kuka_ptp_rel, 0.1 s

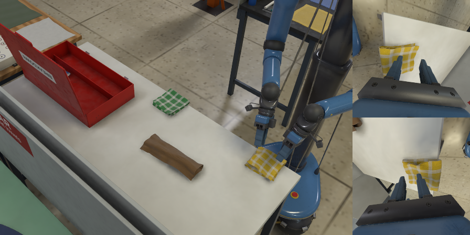R joints -30 -10 105 0 -61 -64, 441 -8 92, 48 27 -83, -86 -1 -50, 30. L joints -20 -14 110 -5 -66 -70, 441 103 93, 50 -10 -86, 87 1 50, 46. Torso joints 827. Base. Camera 1457 400 1305, -52 -46 -72, -68 74 3

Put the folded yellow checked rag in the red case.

R: PTP_REL {A1 -2.27, A2 -2.70, A3 0.69, A4 -3.63, A5 4.70, A6 3.42}
R: GRIP(49.2)
L: PTP_REL {A1 -2.09, A2 -2.67, A3 0.61, A4 -2.80, A5 4.05, A6 3.22}
L: GRIP(49.5)
